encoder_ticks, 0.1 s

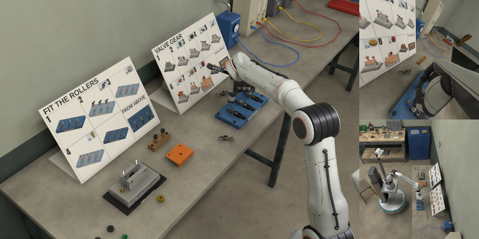R joints 24 24 82 -46 57 50, 678 -354 63, 9 3 -100, 31 -95 0, 0, tips 24 51 154, 26 80 156, 9 64 89, -14 61 79, -31 59 72. Torso joints 346. Base. Camera -51 740 1099, 51 -54 -67, -72 -69 0
2326,2317,2981,1519,2692,2617,0,24,51,154,26,80,156,9,64,89,-14,61,79,-31,59,72,346,0,0,2048

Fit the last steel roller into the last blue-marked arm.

2368,2319,2982,1508,2696,2626,0,25,54,153,26,77,155,9,64,89,-14,61,79,-30,59,73,346,0,0,2048
